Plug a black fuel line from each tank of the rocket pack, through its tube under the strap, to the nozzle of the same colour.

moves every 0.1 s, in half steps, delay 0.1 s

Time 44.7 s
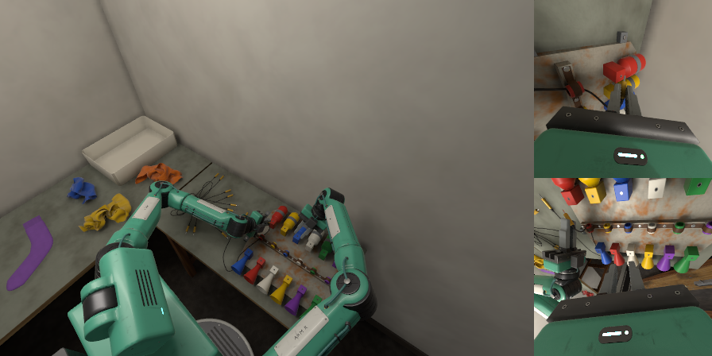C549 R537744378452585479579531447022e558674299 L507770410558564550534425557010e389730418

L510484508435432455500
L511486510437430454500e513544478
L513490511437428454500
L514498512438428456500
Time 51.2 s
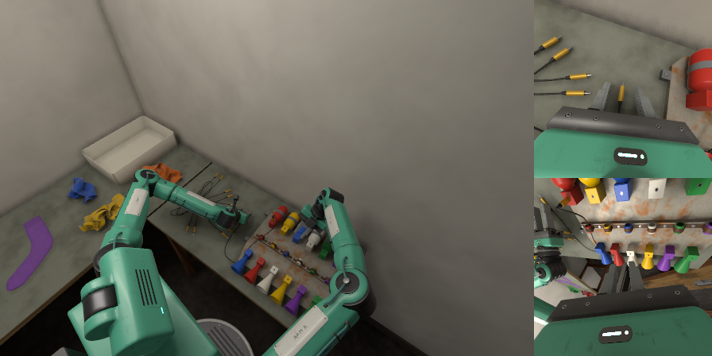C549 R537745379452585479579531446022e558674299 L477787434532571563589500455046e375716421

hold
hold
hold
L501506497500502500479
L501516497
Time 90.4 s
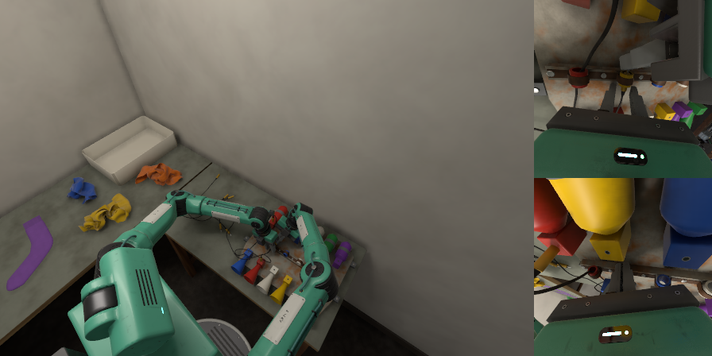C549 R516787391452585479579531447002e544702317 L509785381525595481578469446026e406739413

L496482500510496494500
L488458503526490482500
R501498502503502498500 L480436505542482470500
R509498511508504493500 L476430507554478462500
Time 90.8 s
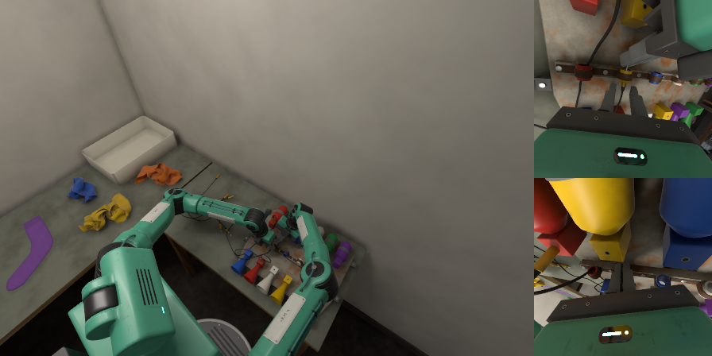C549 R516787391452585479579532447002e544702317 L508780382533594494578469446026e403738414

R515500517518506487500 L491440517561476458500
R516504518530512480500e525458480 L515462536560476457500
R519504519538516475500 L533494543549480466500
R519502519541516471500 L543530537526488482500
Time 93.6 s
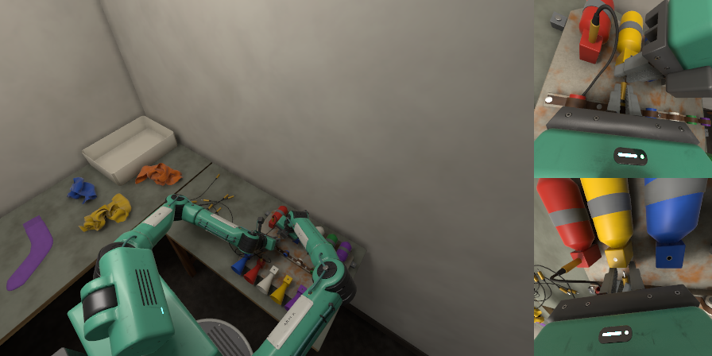C549 R522786400474595518578531447022e550686310 L518784394558569543578469446010e403744411

R516448483498498501500
R529422471491496505500 L502494503503500498500
R541416456484494512500 L510488513507500496500
R553424445479492515500 L512480516512500493500
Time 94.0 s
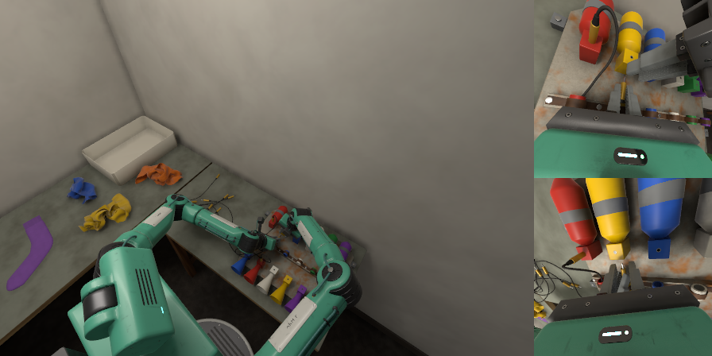C549 R525777397473595516579531447022e553681306 L518784395558569544578469446010e403744411

R561436435477490516500 L509468511521500488500
R565444430477490516500 L503464505505488478500
R569446428477490516500 L500466504473466467500
R569448428477490516500e516500476 L500470504446448458500
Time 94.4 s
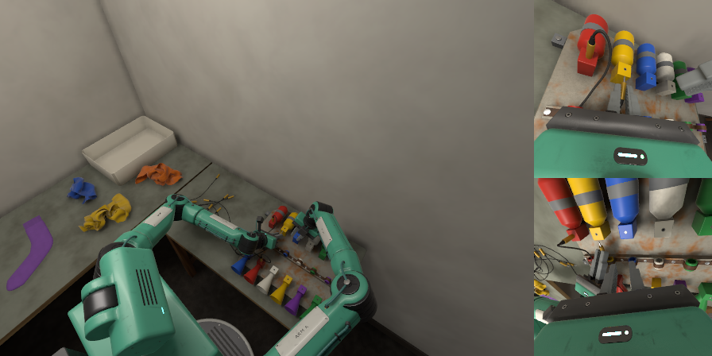C549 R538763385462593499579531447022e560678298 L520779397562559551577466446010e403745410

R569448428477490516500e512500481 L499476505434440453500
R569450428482492513500e514496477 L500478507432436453500
R568452431486494508500 L500480507433436454500
R562456439 L503480505433434454500
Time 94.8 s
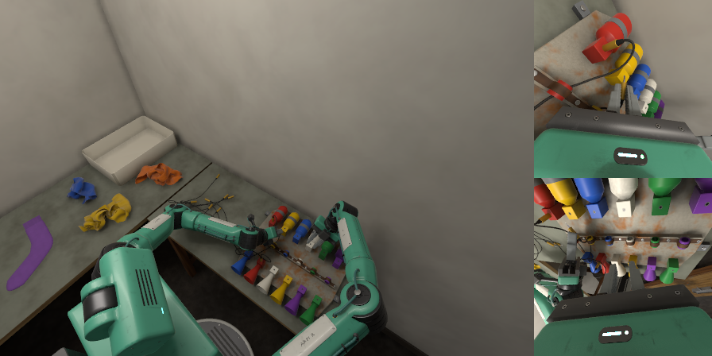C549 R553753370453587482579532447022e564677291 L520773399561561550570429502010e401755404

R551464453 L504482507434432453500
R532478469 L504482507435432455500
R512490486 L504484507435432455500
L508486509437430454500
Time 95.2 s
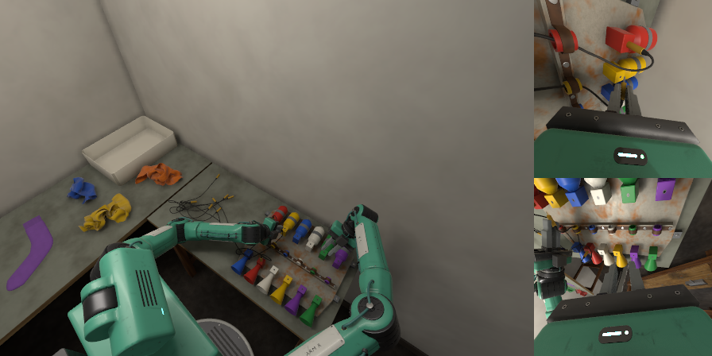C549 R564745360452585479579531447022e568674284 L521770401558566548528428564010e405768392

L509488511438428456500
L512492512438428456500
L513498511439426457500
L513510511448438464500
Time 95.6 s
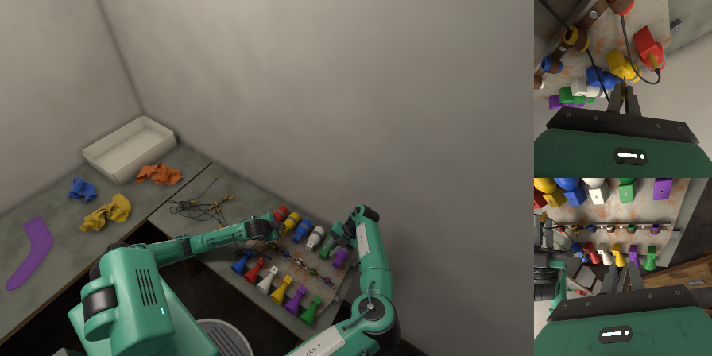C549 R564745360452585479579531447022e568674284 L523768403555569546468466588010e414778376

L512518512467458476500
L506518510483478487500
L501508506
hold
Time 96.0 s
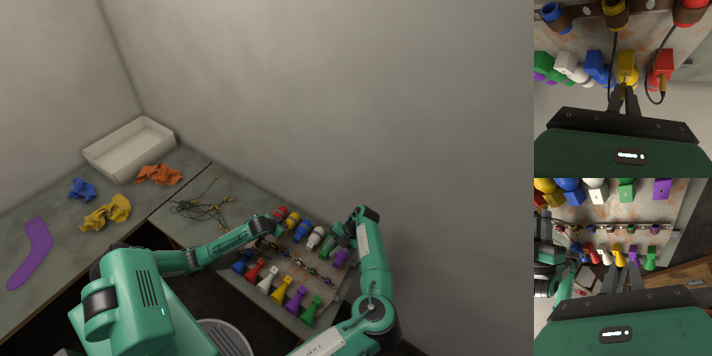C549 R564745360452585479579531447022e568674284 L526771405553572545436499577010e421783364

hold
hold
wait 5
R496498500 L498496501
hold
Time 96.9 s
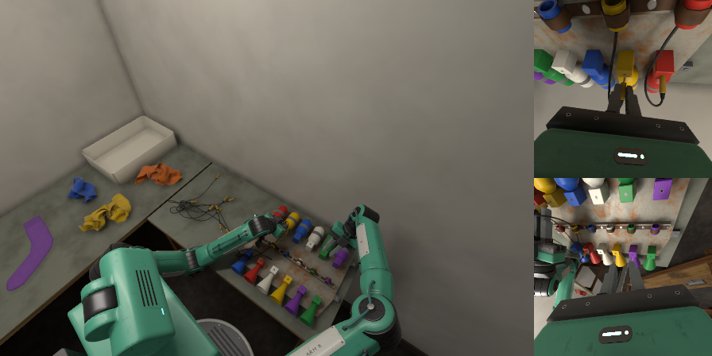C549 R564745360452585479579531447022e568674284 L526771406553571545436499577010e421783364

hold
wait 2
L499500498497498499500
L499504498
L499506498498500501500
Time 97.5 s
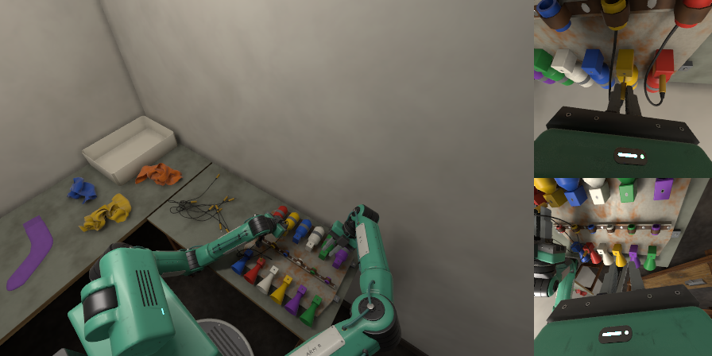C549 R564745360452585479579531447022e568674284 L526771406553572545435500576010e421783364

L499508498
L497512499
L497516499
L497518499
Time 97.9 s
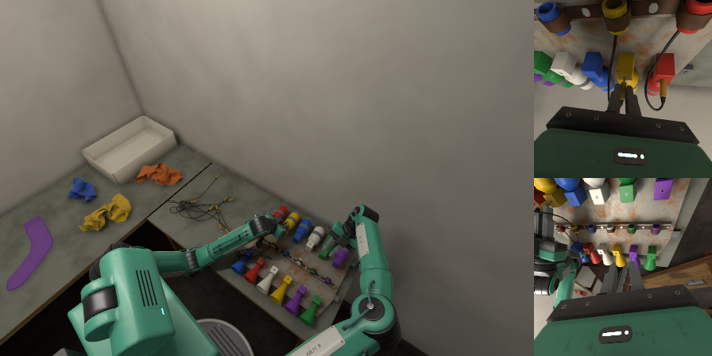C549 R564745360452585479579531447022e568674284 L527773406553572544435500576010e421783363

L498526501
L498528501
L498528501
hold
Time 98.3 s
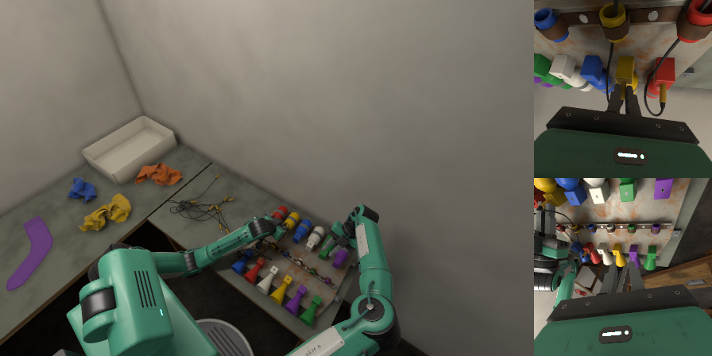C549 R564745360452585479579531447022e568674284 L526776406554571545435500576010e419784362

hold
L498514501
L498508501
L498502501
L498496501
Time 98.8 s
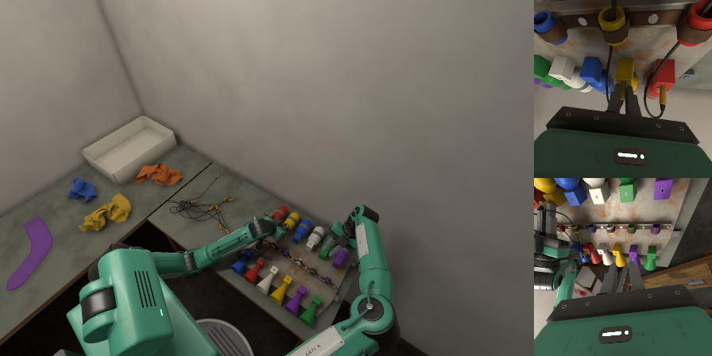C549 R564745360452585479579531447022e568674284 L526776406554571545435500576010e419784362

hold
hold
L498496501500500500514
hold
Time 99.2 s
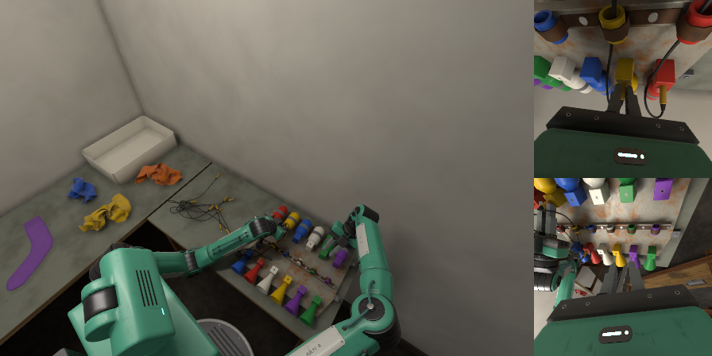C549 R564745360452585479579531447022e568674284 L526776406553572544435500576010e420784362

L497496499
hold
L495494496
L481472488
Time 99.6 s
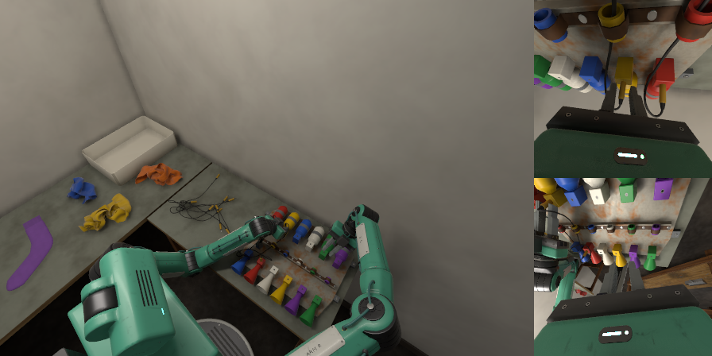C549 R564745360452585479579531447022e568674284 L526776406553572544435500576024e420784363

L465442481504502502500
L457414486516516523500
L454400497528530546500e530438592
L450396514533540562500e535414617
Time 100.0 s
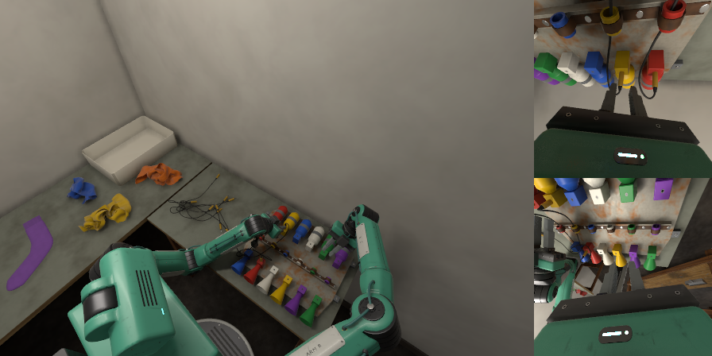C549 R564745360452585479579531447022e568674284 L521765403550573545439493579024e421782366

L445406524530544566500
L444438527523540558500e491406613
L440472529517534548500e447394625
L437494531513528541500e427390619
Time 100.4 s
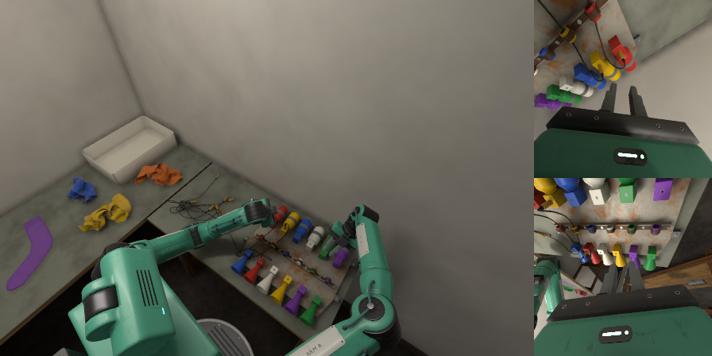C549 R564745360452585479579531447022e568674284 L510747407531581550476456586024e424763390

L426506536511532545500e422396599
L411520542510542559500e413392585
L398532548509550569500e406380576
L394536550506552571500e411372561
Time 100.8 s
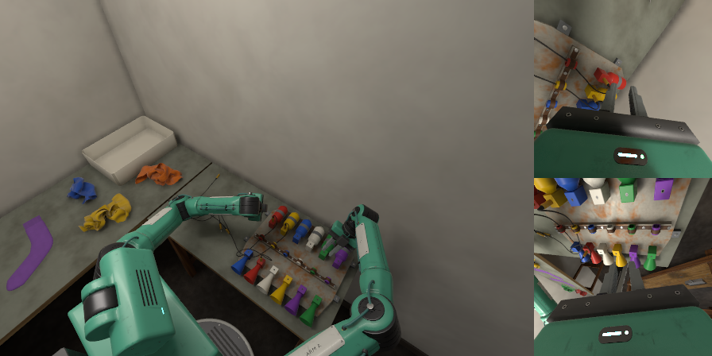C549 R564745360452585479579531447022e568674284 L495749415514584552515446583024e407741412

L394540550501552572500e422376545
L396540549495552573500e437380531
L393540548491548571500e443406518
L395538547487544564500e443446506
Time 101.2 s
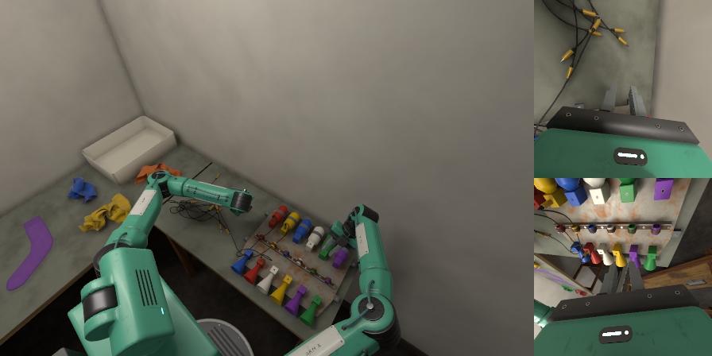C549 R564745360452585479579531447022e568674284 L473757425489584553569468565024e390715422

L394544550488534549500
L396548551494516525500
L402560547
L416578539500500500500
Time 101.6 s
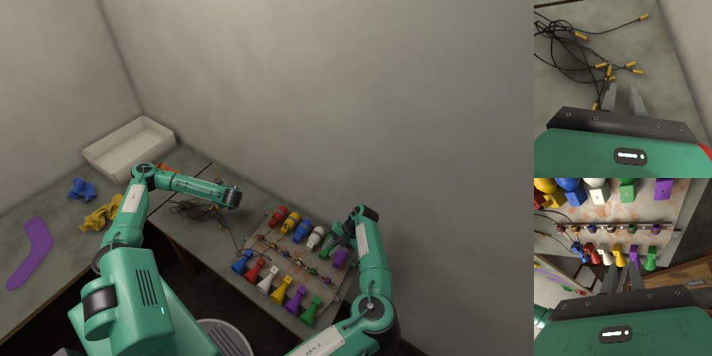C549 R564745361452585479579531447022e568674284 L451767436473582551588500547024e375708422

L444582527
L472570515
L490546503
L499520498
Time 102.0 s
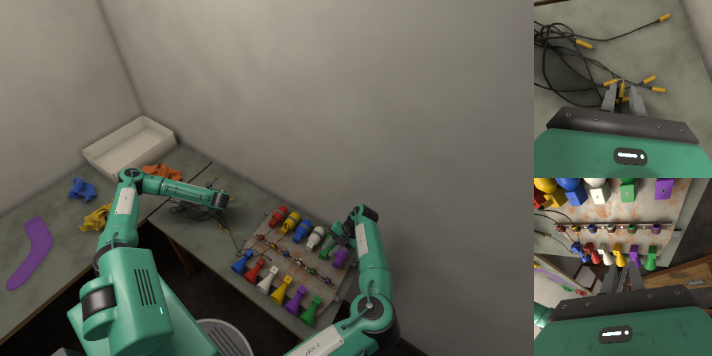C549 R564745361452585479579531447022e568674284 L437783443473582551588500547024e363712419

hold
hold
L501498497
hold
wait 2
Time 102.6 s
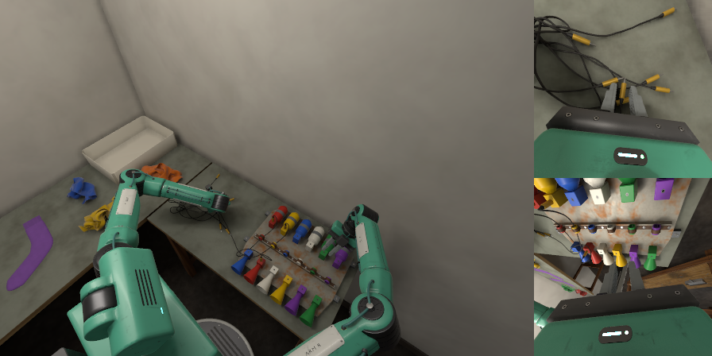C549 R564745361452585479579531447022e568674284 L437786443473582551588500547024e364713419

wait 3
L501498497
hold
hold
L502514499499502498497
L500528500497504499500
L500524500
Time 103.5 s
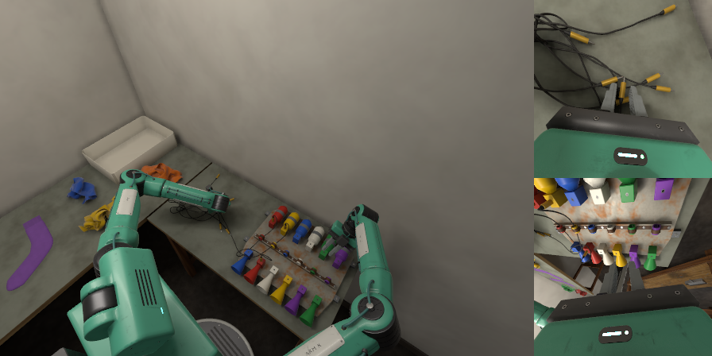C549 R564745360452585479579531447022e568674284 L438788443474582551589500547021e364714419

hold
hold
L501496497500500500479
hold
